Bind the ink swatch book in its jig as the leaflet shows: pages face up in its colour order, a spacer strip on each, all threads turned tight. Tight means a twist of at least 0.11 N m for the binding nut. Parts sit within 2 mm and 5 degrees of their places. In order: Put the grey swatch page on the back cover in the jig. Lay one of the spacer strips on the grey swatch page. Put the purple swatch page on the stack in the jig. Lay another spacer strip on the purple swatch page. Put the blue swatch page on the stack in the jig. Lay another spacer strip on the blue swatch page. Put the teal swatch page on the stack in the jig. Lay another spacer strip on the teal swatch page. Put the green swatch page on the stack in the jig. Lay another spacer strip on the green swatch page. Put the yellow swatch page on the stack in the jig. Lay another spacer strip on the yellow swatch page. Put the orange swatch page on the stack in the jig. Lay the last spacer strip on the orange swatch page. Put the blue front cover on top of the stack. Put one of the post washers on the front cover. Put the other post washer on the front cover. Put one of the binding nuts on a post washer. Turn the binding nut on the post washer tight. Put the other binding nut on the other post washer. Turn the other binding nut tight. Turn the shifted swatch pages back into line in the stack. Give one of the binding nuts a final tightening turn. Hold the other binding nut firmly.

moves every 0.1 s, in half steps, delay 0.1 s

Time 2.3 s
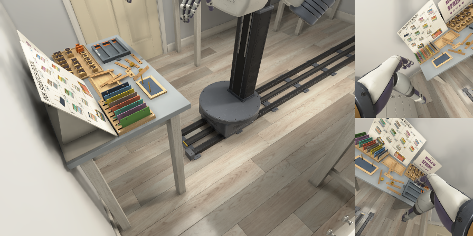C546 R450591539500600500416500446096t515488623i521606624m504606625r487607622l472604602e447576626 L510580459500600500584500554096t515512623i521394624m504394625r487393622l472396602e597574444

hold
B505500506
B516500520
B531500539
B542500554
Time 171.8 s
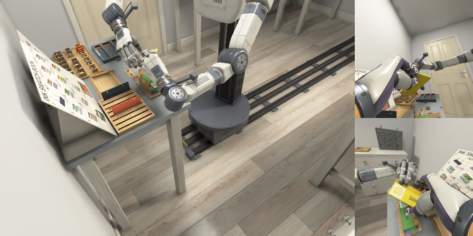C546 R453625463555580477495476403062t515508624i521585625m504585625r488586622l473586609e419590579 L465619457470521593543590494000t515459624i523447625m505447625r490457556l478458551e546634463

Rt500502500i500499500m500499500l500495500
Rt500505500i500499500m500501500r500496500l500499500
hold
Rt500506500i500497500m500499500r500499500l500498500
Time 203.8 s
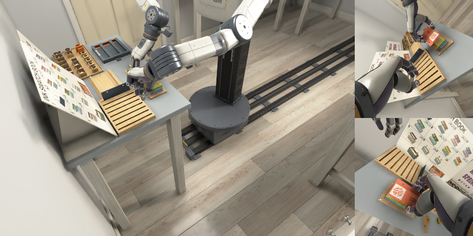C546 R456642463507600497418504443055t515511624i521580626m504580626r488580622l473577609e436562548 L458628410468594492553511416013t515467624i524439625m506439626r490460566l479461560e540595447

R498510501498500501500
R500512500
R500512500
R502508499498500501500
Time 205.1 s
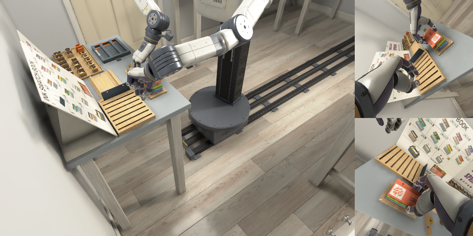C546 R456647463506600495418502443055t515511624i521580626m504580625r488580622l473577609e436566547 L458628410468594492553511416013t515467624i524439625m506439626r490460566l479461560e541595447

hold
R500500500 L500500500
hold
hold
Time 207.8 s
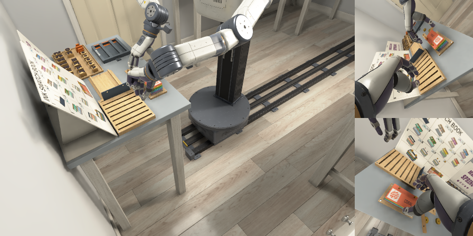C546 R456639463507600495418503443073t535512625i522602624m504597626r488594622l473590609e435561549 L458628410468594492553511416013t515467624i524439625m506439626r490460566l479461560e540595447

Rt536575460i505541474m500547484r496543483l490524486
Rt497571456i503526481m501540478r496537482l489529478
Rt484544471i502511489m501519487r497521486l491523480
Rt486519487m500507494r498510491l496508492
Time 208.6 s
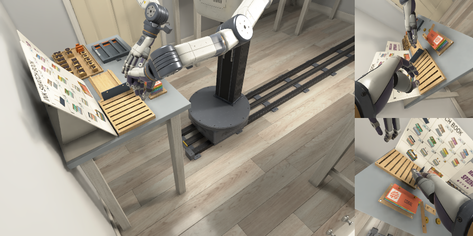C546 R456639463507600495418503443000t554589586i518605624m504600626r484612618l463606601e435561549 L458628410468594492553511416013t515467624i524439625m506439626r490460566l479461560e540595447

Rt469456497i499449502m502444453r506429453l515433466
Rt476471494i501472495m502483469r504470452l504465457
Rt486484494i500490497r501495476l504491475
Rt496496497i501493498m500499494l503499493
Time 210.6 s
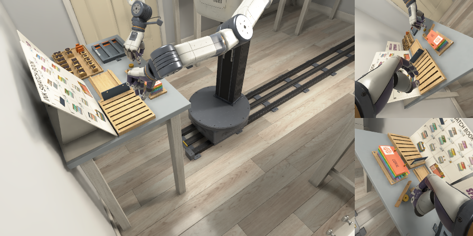C546 R443651494500600500453500412000t521544580i517548624m506544575r490540566l478539560e420565582 L458628410468594492553511416013t515467624i524439625m506439626r490460566l479461560e540595447

R500530500
R498522501
R500518500
hold
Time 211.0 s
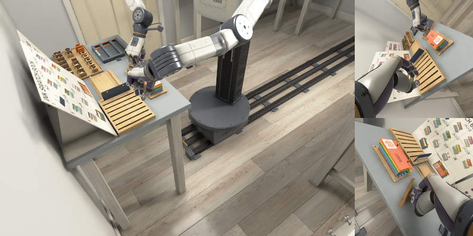C546 R442656494500600500453500412000t521544580i517548624m506544575r490540566l478539560e420569581 L458628410468594492553511416013t515467624i524439625m506439626r490460566l479461560e540595447

R500504500
hold
Ri500501500
hold
R500502509
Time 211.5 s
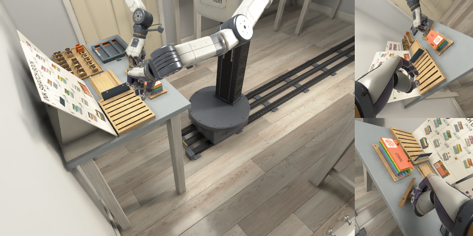C546 R443657494500600500453500412000t521544580i517546624m506544575r490540566l478539560e420569581 L458628410468594492553511416013t515467624i524439625m506439626r490460566l479461560e540595447

R499500516
R497500521
R495498522
R497498521
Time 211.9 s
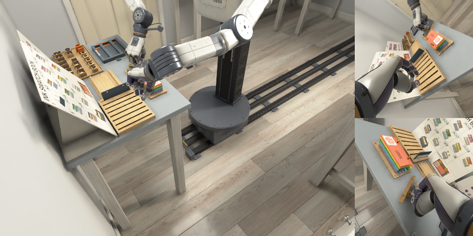C546 R442657498500600500453500412000t521544580i518546624m506544575r490540566l478539560e419570585 L458628410468594492553511416013t515467624i524439625m506439626r490460566l479461560e540595447

R498498521
R497498521i500502501
R497500521
R497502521
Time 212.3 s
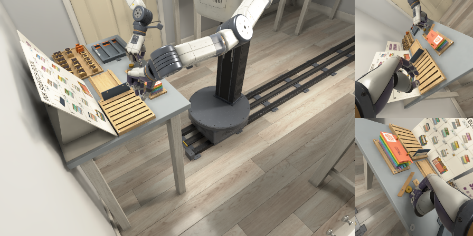C546 R441656502500600500453500412000t521544580i518547624m506544575r490540566l478539560e418570590 L458628410468594492553511416013t515467624i524439625m506439626r490460566l479461560e540595447

R497502521
R498502514
hold
hold
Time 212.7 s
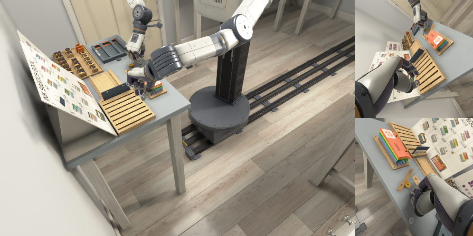C546 R441657505500600500453500412000t521544580i518548625m506544575r490540566l478539560e418570593 L458628410468594492553511416013t515467624i524439625m506439626r490460566l479461560e540595447

R501486497e499504507
R502472495e499506512
R502468479
R505470463
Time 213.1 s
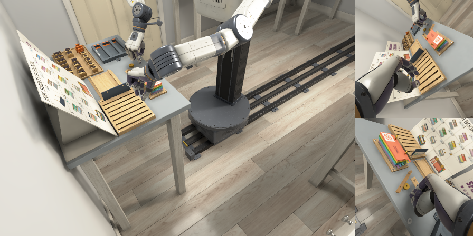C546 R441653505500600500453500412000t521544580i518548625m506544575r490540566l478539560e418571594 L458628410468594492553511416013t515467624i524439625m506439626r490460566l479461560e540595447

R505470449500498500500
R506470445
R506470445
R505472449
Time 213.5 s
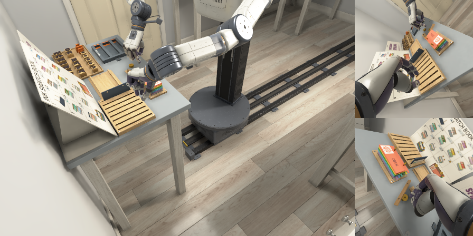C546 R442646493500600500454500411000t521544580i518548625m506544575r490540566l478539560e419567585 L458628410468594492553511416013t515467624i524439625m506439626r490460566l479461560e540595447

R503482468
hold
hold
hold
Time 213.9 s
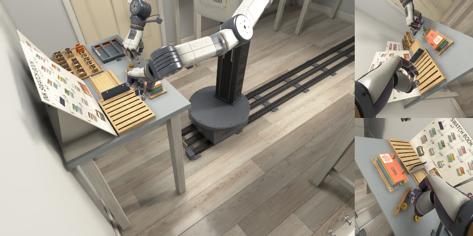C546 R443644489500600500454500411000t521544580i518548625m506544575r490540566l478539560e420566581 L458628410468594492553511416013t515467624i524439625m506439626r490460566l479461560e540595447

hold
R495518502499524498500e502506486
R487538506499546498500
R485548507500550500500
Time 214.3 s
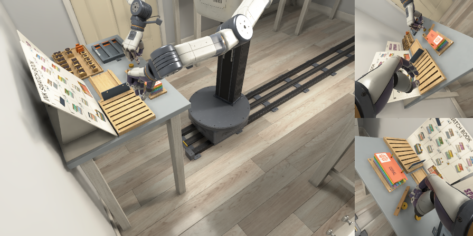C546 R442646489501600500445500417000t521544580i518548625m506544575r490540566l478539560e420566580 L458628410468594492553511416013t515467624i524439625m506439626r490460566l479461560e540595447

R487546506500540500500
R494540505500524500500
R497532503
R500524500 L500500500
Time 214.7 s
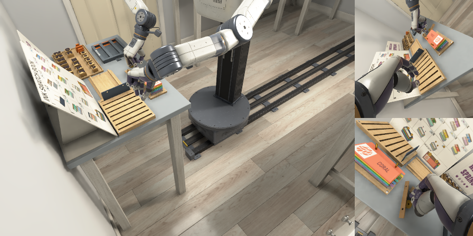C546 R440656491501600500426500432000t521544580i518548625m506544575r490540566l478539560e421574575 L458628410468594492553511416013t515467624i524439625m506439626r490460566l479461560e540595447

R500520500
R504514505e502502495
R505506511
R506500517
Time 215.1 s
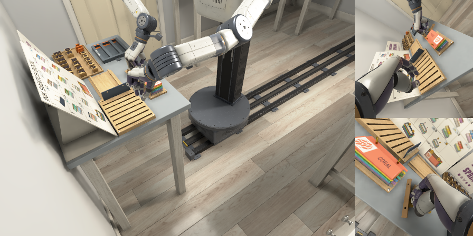C546 R441659491501600500427500432000t521544580i518548625m506544575r490540566l478539560e421575574 L458628410468594492553511416013t515467624i524439625m506439626r490460566l479461560e540595447

R503498521
R502500523
R503500521
R503500521
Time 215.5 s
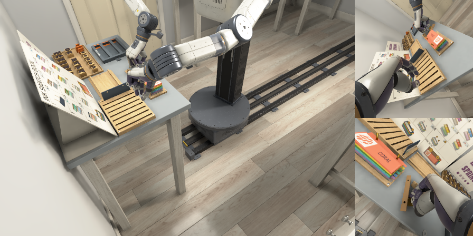C546 R441659496501600500426500432000t521544580i518548625m506544575r490540566l478539560e420575578 L458628410468594492553511416013t515467624i524439625m506439626r490460566l479461560e540595447

R503500521
R502500523
R501498522
R500484511500502500500
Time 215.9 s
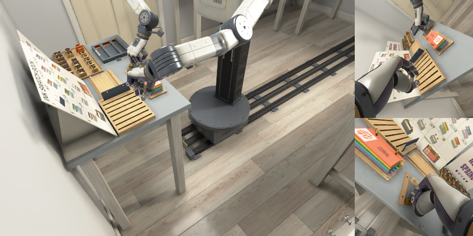C546 R441659500501600500426500432000t521544580i518548625m506544575r490540566l478539560e419575581 L458628410468594492553511416013t515467624i524439625m506439626r490460566l479461560e540595447

R500468496500508500500
R503456472500526500500e509472463
R506452455502546499500e520472427
R508448446503556501500e527476411
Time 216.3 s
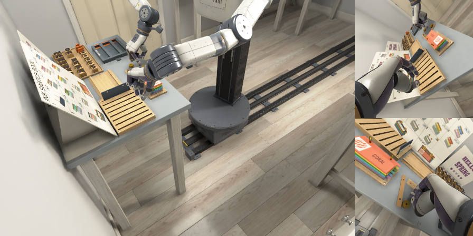C546 R442651496501600499416500446000t521544580i518548625m506544575r490540566l478539560e421570575 L458628410468594492553511416013t515467624i524439625m506439626r490460566l479461560e540595447

R507452448501556502500e529482419
R505468467500536500500
R501488488500514500500
hold
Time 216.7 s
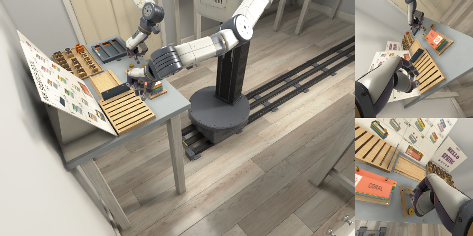C546 R443644489501600500405500470000t521544580i518548625m506544575r490540566l478539560e425568564 L458628410468594492553511416013t515467624i524439625m506439626r490460566l479461560e540595447

R500500500500500500500
hold
hold
Rt500500508i499509502
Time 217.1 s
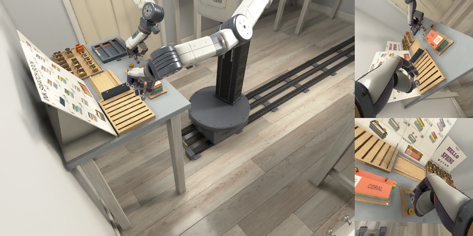C546 R443644489501600500405500470000t521544580i518548625m506544575r490540566l478539560e425568564 L458628410468594492553511416013t515467624i524439625m506439626r490460566l479461560e540595447

Rt498491529i497527504
Rt496467542i497544502
Rt495449533i499544499
Rt497456514i500535495l501500500
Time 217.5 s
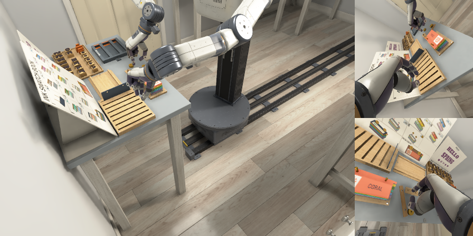C546 R443644489501600500405500470035t517515624i515586628m506544575r490540566l478539560e425568564 L458628410468594492553511416013t515467624i524439625m506439626r490460566l479461560e540595447

Rt498473499
hold
hold
hold
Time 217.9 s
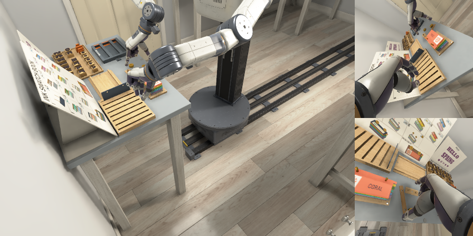C546 R443644489501600500405500470070t515489623i515604624m506544575r490540566l479539560e425568564 L458628410468594492553511416013t515467624i524439625m506439626r490460566l479461560e540595447

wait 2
R502500504500520500500t500510502i500495501
R502500505500542500500t501516500i500488501
R506502504501552502500t500516497i500488501
R506502504501552502500t500512491i500493498e518510461
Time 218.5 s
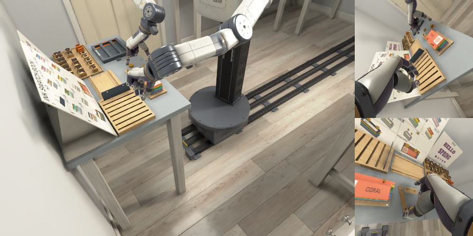C546 R443644490501600499401501488053t515501624i515594627m506544575r490540566l479539560e427570559 L458628410468594492553511416013t515467624i524439625m506439626r490460566l479461560e540595447

R507500506500552500500t501512484i500492489
R505500506500552500500t501511486i500489483
R505504506502552499500t501512491i501490484e518506468
R505506506502552499500t500511497i501490492e524488465
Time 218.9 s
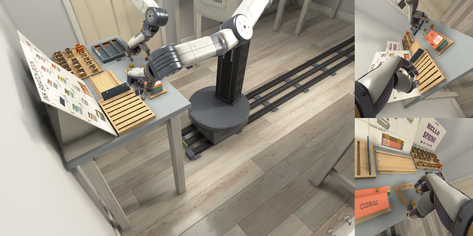C546 R445644491500600499403500524030t516516608i515580612m506544575r490540566l479539560e430572553 L458628410468594492553511416013t515467624i524439625m506439626r490460566l479461560e540595447

R505516506501550502500t500505499i501490498e523490468
R504528505501546502500i501495500e523498468
R503544503502532499500t500499500i501495500e518512472
R501552502e510522482
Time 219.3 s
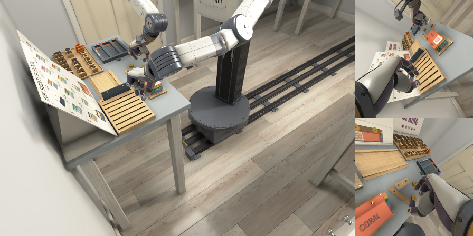C546 R445649492499600500417500555019t516523606i517570608m506544575r490540566l479539560e435571546 L458628410468594492553511416013t515467624i524439625m506439626r490460566l479461560e540595447

R501540502t500503500
hold
R500502500498500501500t500502500i500497499m500500499r500500499l500500499
R500498500t501502500i500499500m500500499l501500500
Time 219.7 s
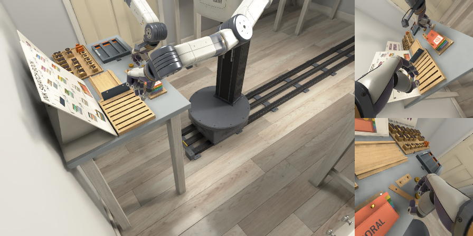C546 R446655492500600501418500558015t517525606i518567608m506544574r490540566l479539560e435574545 L458628410468594492553511416013t515467624i524439625m506439626r490460566l479461560e540595447

Ri500498499l500500499
Ri500501500m500500501l500500501
hold
R500510500r500500501
R500526500
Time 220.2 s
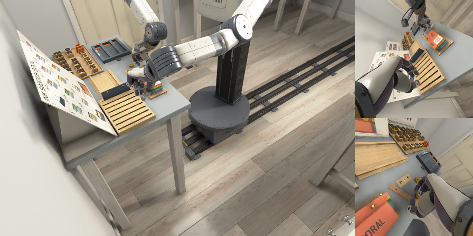C546 R446655492500600500418500558013t517527606i518567607m506543574r490540566l478539560e435575545 L458628410468594492553511416013t515467624i524439625m506439626r490460566l479461560e540595447

R500536500
R500534500
R500526500
R500520500
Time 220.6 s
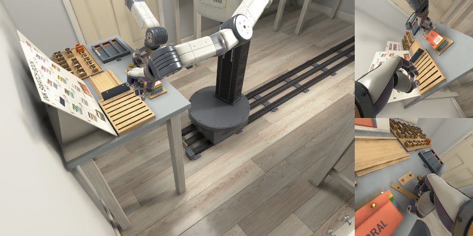C546 R446661492500600500418500558013t517527606i518567607m506543575r490540566l479539560e436579544 L458628410468594492553511416013t515467624i524439625m506439626r490460566l479461560e540595447

R500514500
R500508500
hold
hold
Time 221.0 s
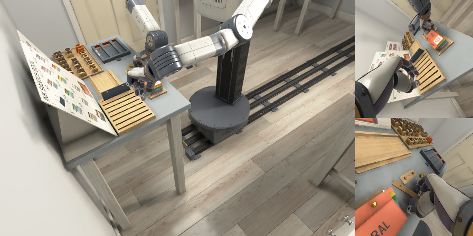C546 R446664492500600500418500558013t518527606i518567607m506543575r490540566l479539560e436580544 L458628410468594492553511416013t515467624i524439625m506439626r490460566l479461560e540595447

Rt500505500i500496501
hold
Ri500496500
Ri501495500
Rt500501500
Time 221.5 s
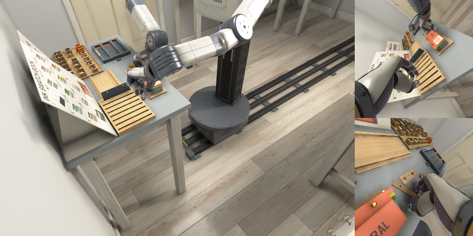C546 R446664492500600500418500558006t518532606i518562607m506543575r490540566l479539560e436580544 L458628410468594492553511416013t515467624i524439625m506439626r490460566l479461560e540595447

Rt500498500i500496500
Rt500496500
Rt500501499i500498499m500500499r500500499l500500499
Rt500505499i500497499m500500497r500500497l501500497
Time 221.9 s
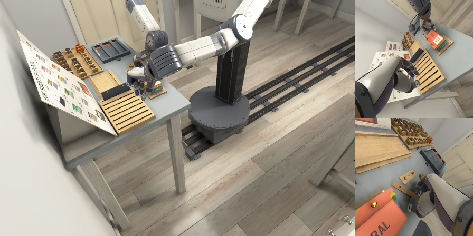C546 R446664492500600500418500558006t517530606i518559607m506543574r490540566l478539560e436580544 L458628410468594492553511416013t515467624i524439625m506439626r490460566l479461560e540595447

Rt501506498i501497498m500500497
Rt500504499i500497499m500500497r500500497l501500497
Ri501496498m500500497r500500497
Rt501504498i501495498m500500497l500500498
